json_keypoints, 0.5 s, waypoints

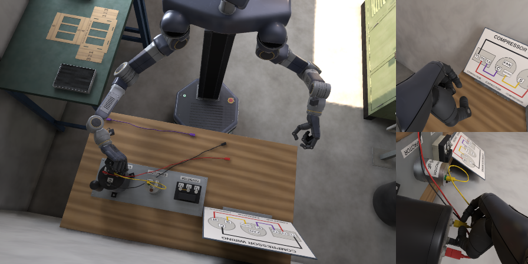R 698 -397 163, 90 -4 -44, 12 98 15, 1, tips 16 36 106, 18 58 109, 6 46 62, -10 43 56, -22 42 50. L 500 363 264, 51 -57 -64, -75 -67 0, 9, tips 17 -29 107, 18 -64 107, 7 -43 74, -10 -40 66, -21 -39 59. Base. Camera 869 -81 1360, -32 2 -95, -9 99 5
{"right": {"points": [590.7, -392.0, 216.2, 696.9, -407.8, 161.7, 699.5, -387.0, 164.9], "thumb": [15.7, 35.6, 105.8], "index": [18.2, 58.0, 108.7], "middle": [6.3, 45.7, 62.3], "ring": [-10.1, 43.0, 56.1], "little": [-22.0, 42.0, 50.4]}, "left": {"points": [438.4, 431.9, 341.3, 488.6, 353.3, 264.4, 510.4, 372.8, 264.3], "thumb": [17.2, -29.5, 106.5], "index": [17.6, -64.3, 107.5], "middle": [6.5, -43.1, 73.8], "ring": [-9.8, -39.9, 66.0], "little": [-21.4, -39.4, 59.4]}, "base": [0.0, 0.0, 0.000]}

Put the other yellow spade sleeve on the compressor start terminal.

{"right": {"points": [592.2, -398.5, 194.2, 698.4, -408.9, 138.2, 700.9, -389.0, 143.1], "thumb": [22.3, 62.1, 85.7], "index": [25.5, 30.4, 86.3], "middle": [6.3, 45.7, 61.5], "ring": [-10.2, 43.0, 56.2], "little": [-21.7, 42.0, 50.4]}, "left": {"points": [440.8, 430.0, 341.4, 490.6, 351.5, 264.2, 512.2, 370.7, 264.0], "thumb": [17.3, -29.4, 106.5], "index": [17.5, -64.2, 107.3], "middle": [6.5, -43.2, 74.0], "ring": [-9.9, -39.8, 66.0], "little": [-20.8, -39.5, 59.6]}, "base": [-0.1, 0.6, 0.000]}
